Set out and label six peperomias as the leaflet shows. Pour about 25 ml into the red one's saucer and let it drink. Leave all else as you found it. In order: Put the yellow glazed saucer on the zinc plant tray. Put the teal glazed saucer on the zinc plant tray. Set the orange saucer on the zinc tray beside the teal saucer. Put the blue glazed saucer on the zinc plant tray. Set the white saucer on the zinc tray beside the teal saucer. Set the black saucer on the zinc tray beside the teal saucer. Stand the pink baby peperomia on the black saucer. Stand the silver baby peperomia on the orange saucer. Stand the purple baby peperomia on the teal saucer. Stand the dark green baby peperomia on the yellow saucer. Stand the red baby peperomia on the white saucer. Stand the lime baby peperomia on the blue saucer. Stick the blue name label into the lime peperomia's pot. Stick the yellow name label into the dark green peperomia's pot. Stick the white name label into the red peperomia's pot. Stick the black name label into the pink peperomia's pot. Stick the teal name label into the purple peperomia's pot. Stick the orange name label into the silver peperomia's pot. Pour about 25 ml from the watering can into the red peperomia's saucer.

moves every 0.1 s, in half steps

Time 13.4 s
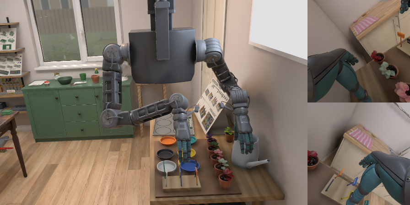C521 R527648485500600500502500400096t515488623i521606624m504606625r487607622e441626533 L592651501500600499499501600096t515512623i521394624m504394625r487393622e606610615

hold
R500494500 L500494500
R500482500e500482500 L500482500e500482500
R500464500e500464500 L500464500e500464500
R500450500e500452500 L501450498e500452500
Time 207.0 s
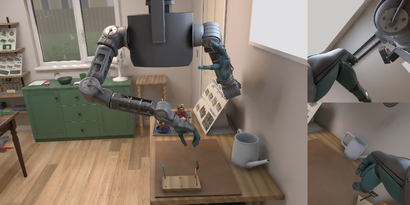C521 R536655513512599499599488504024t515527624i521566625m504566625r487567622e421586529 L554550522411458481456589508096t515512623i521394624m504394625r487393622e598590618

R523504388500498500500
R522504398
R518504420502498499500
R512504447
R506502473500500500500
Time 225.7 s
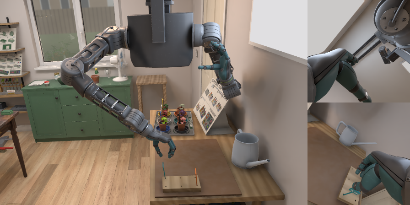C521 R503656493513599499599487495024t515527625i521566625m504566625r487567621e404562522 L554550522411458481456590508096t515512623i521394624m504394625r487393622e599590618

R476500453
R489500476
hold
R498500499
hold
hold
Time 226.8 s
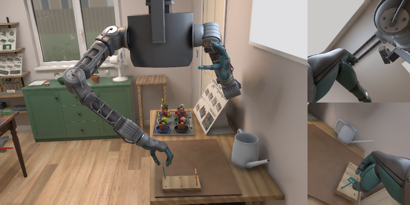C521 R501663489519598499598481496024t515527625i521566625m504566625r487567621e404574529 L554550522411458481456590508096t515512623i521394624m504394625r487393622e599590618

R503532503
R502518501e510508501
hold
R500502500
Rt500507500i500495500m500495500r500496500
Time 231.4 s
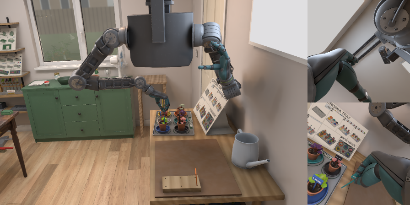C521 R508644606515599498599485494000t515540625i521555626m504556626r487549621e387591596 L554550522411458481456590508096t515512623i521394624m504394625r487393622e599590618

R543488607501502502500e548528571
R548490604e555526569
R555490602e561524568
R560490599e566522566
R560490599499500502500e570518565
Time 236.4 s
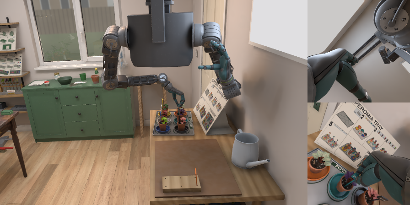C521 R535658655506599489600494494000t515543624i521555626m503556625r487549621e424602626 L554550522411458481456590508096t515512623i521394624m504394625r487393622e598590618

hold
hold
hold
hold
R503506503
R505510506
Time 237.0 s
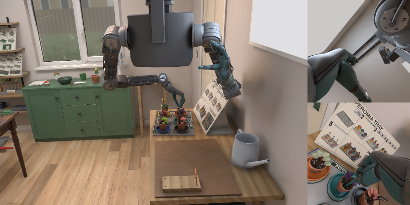C521 R535658655506599489600494494000t515543624i521555626m503556625r487549621e424602626 L554550522411458481456590508096t515512623i521394624m504394625r487393622e598590618

R505514504
R502514501
R497512497
R493510494t504530485i499482492m502490496
Rt501511496i500494498m501497499
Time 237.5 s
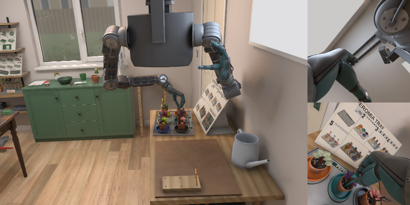C521 R536660655506599489600493494000t515542624i523555626m503556625r487549621e425602626 L554550522411458481456590508096t515512623i521394624m504394625r487393622e598590618

R497510495t500499500i499501500m500501500r500501500
Rt499498500i496504500m499503500r500504500
Rt500496500i498506500m499505500r500506500
Rt501488499i499512499m500511499r500514501
Rt501488499i499508500m501508500r500512500
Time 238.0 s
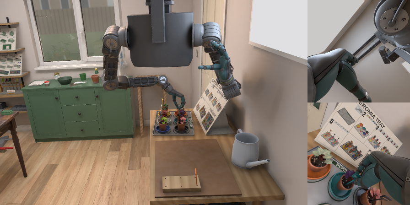C521 R535661654506599489600494494010t514536625i521561625m502562625r487556621e425602626 L554550522411458481456590508096t515512623i521394624m504394625r487393622e598590618

Rt500492500i499504500m501503500r500509500
Rt500498500i500499500
hold
hold
hold
R498480499
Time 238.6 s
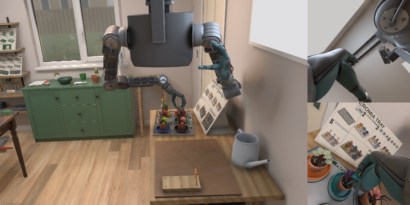C521 R535661654506599489600494494020t515529624i521564625m503565625r487565622e425602626 L554550522411458481456590508096t515512623i521394624m504394625r487393622e598590618

R498462491t500498500i500502500m500502500r501502500
R499458460
R503468421
R501480394501502498500r500501500e480518454
R501486385
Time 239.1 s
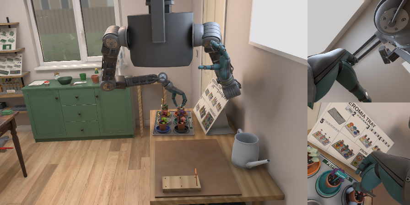C521 R535653641506599490600493494024t515527624i521566625m503567625r488566622e421603622 L554550522411458481456590508096t515512623i521394624m504394625r487393622e598590618

R500492381502502499500
R500492383
R500496383e490518434
R500498381501500498500e494518429
R503500380e495516427
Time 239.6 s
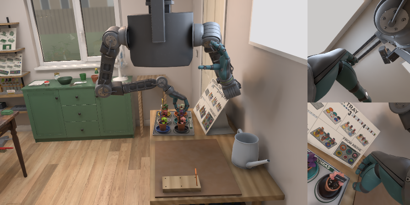C521 R535652611507599491599492493024t515527624i521566625m503567625r488567622e418608606 L554550522411458481456590508096t515512623i521394624m504394625r487393622e598590618

R500502383502502499500e496514430
R502502384502502499500e497510426
R500502383
R500500383501502498500
R502502384
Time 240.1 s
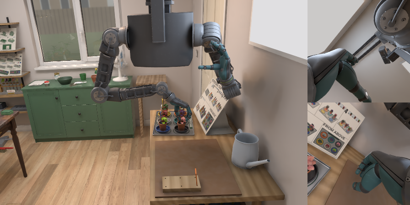C521 R535652582508599493599491492024t515527624i521566625m503567625r488567622e417610588 L554550522411458481456590508096t515512623i521394624m504394625r487393622e598590618

R502502382502500499500
R500502381502500499500
R498502380502502499500
R500502383
R502502384501502498500
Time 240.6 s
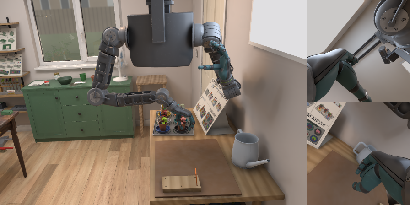C521 R535653552509599494599491491024t515527624i521566625m503567625r488567622e418608569 L554550522411458481456589508096t515512623i521394624m504394625r487393622e598590618

R500502383e506478425
R499502385502500499500
R500502383502500499500
R502502384503502497500
R502500384
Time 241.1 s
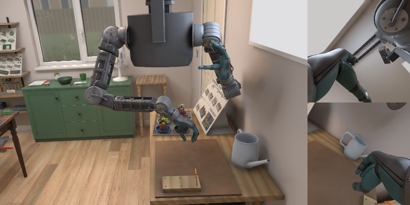C521 R535654522510599496599489490024t515527624i521566625m503567625r488567622e420602550 L554550522411458481456589508096t515512623i521394624m504394625r487393622e598590618

R500502383
R500502383501500498500
R500502383
R500502383501502498500
R501502387501502498500
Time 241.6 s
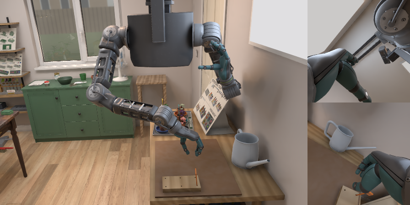C521 R535654492512599497599488490024t515527624i521566625m503567625r488567622e428595536 L554550522411458481456589508096t515512623i521394624m504394625r487393622e598590618

R500502398502502499500
R501500421
R500500446
R499502475
hold
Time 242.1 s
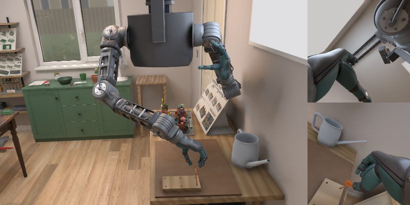C521 R535654474512599498599488489024t515527624i521566625m503567625r488567622e437591530 L554550522411458481456589508096t515512623i521394624m504394625r487393622e598590618

hold
hold
hold
R502514501499500496500
R502528501498500491500
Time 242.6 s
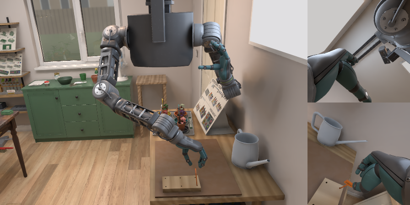C521 R536655474513599498598487489024t515527624i521566625m503567625r488567622e437591530 L554550522411458481456590508096t515512623i521394624m504394625r487393622e598590618

R504542501499500489500
R504546501498500491500
R505542504
R503532503
R501518502
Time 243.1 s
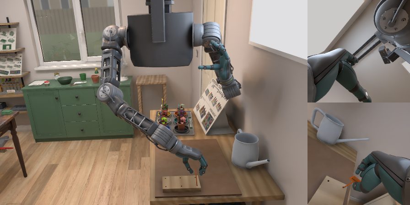C521 R537665475519598497598481489024t515527624i521566625m503567625r488567622e442595534 L554550522411458481456590508096t515512623i521394624m504394625r487393622e598590618

hold
hold
Rt500504500i500496500m501495500r500495500
hold
Rt500504500i500496500m500495500r500495500
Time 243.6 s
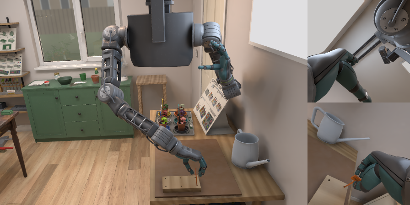C521 R537666475519598497598481489017t515530624i521563625m504562625r488563622e442595534 L554550522411458481456590508096t515512623i521394624m504394625r487393622e598590618

Rt500504500i500496500m500495500r500495500
Ri500496500m500495500r500495500
Rt500503500i500496500m500495500r500495500
Rt500504500i500495500m500495500r500495500
Ri500495500m500495500r500495500
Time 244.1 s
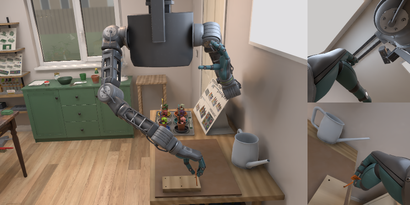C521 R537666475519598497598481489006t515535624i521557625m504555625r488556622e442595534 L554550522411458481456590508096t515512623i521394624m504394625r487393622e598590618

Rt500504500i500495500m500495500r500495500
Rt500504500i500495500m500496500r500496500
Rt500501500i500498500m500499500r500495500
Rt500505498i499498498m500499498
Rt501507497i499497498
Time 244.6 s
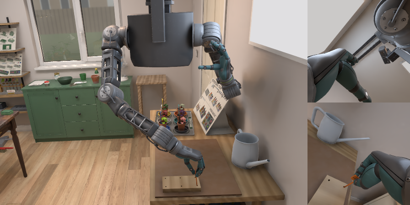C521 R537666475519598497598481489001t515537624i521554625m504553625r488549622e442595534 L554550522411458481456590508096t515512623i521394624m504394625r487393622e598590618

Rt501509497i500496498m500497498r500498500
Rt501507498i500495499m500496499
hold
hold
R499480498t500507498
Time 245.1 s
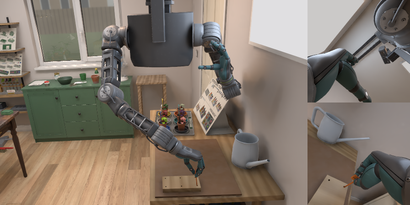C521 R537666475519598497598481489000t515537624i521554625m504552625r488547622e442595534 L554550522411458481456590508096t515512623i521394624m504394625r487393622e598590618

R496458499
R496440513
R498440541e446494498
R500454575
R499470600
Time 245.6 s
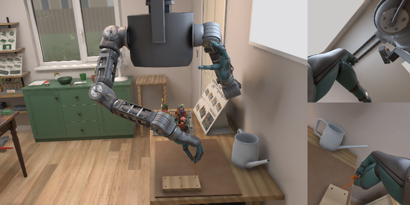C521 R536653485518598497598481489000t515537624i521553625m504552625r488547622e431594534 L554550522411458481456590508096t515512623i521394624m504394625r487393622e599590618

R501480615502498501500
R502482620
R502482618
R500482617
R501482615501500502500
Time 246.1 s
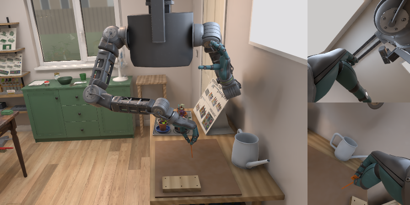C521 R536648515518598497598482489000t515537624i521553625m504552625r488547622e420600546 L554550522411458481456590508096t515512623i521394624m504394625r487393622e599590618

R501482615
R503482616
R500482617500498500500
R500482617
R501482615501498502500
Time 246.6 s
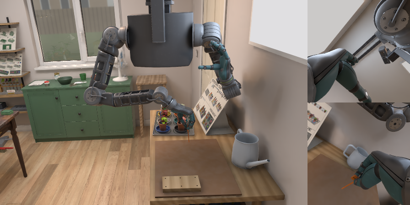C521 R537643544517598497598482490000t515537624i521553625m504552625r488547622e416605561 L554550522411458481456590508096t515512623i521394624m504394625r487393622e599590618

R501482615
R501482615
R500482617
R502482618499498502500
R500482617
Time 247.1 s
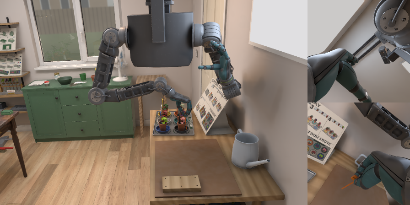C521 R537638574516599498598484491000t515537624i521553625m504552625r488547622e416609579 L554550522411458481456590508096t515512623i521394624m504394625r487393622e599590618

R501482615
R500482617501500502500e505502573
R502482618e508498571
R503480616
R501480615
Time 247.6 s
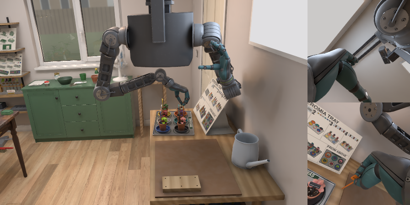C521 R537633603515599498598485490000t515537624i521553625m504552625r488547622e418609598 L554550522411458481456590508096t515512623i521394624m504394625r487393622e599590618

R500482617501498502500
R500484617
R500486617e508482563
R500488617e507482559
R500494617e510480557
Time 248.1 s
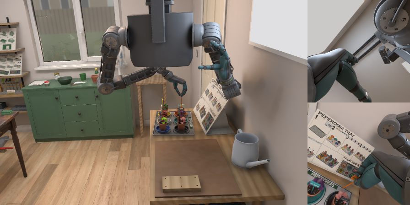C521 R537630633514599498599486491000t515537624i521553625m504552625r488547622e419605616 L554550522411458481456590508096t515512623i521394624m504394625r487393622e599590618

R500498617499500502500e512478556
R500500617e515476553
R500502617e517478549
R501514615502498501500e518480543
R499528613e522484538
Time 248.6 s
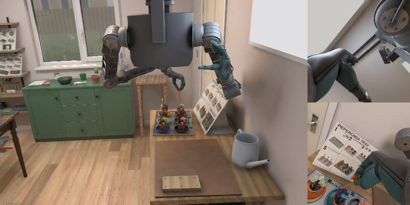C521 R537631663513599498599487491000t515537624i521553625m504552625r488547622e423600629 L554550522411458481456590508096t515512623i521394624m504394625r487393622e599590618

R501540609e528486533
R500546604499500502500e533488529
R500558582
R500566554
R498562527
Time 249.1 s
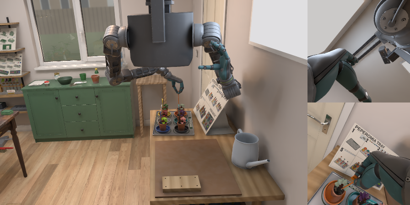C521 R538645683512599498599488491000t515537624i521553625m504552625r488547622e431597635 L554550522411458481456590508096t515512623i521394624m504394625r487393622e598590618

R500550508
R500528500
hold
R500500500
hold
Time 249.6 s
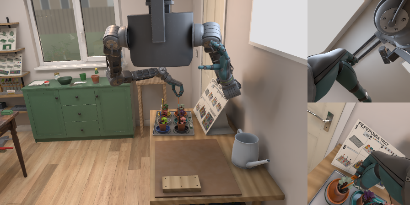C521 R537650684512599498599488492000t515537624i521553625m504552625r488547622e432598635 L554550522411458481456590508096t515512623i521394624m504394625r487393622e598590618

R500500500500498500500
R501500502498496501500
R503500505493492502500
R505500506491490503500
R505502506489488503500
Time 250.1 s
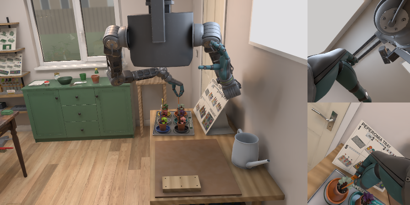C521 R538650684511599494599489498000t515537624i521553625m504552625r488547622e433598635 L554550522411458481456590508096t515512623i521394624m504394625r487393622e598590618

R503508505491490502500
R503514505494492500500
R501518502496496501500
R500520500
R500522500
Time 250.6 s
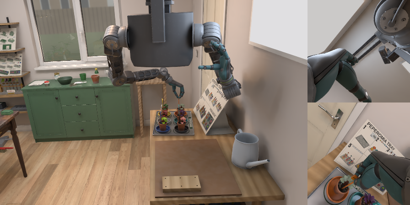C521 R538654685511599490599490503000t515537624i521553625m504552625r488547622e436598635 L554550522411458481456590508096t515512623i521394624m504394625r487393622e598590618

R500524500
R500518500
hold
hold
hold
R500506500t500517494i499490496m501495498
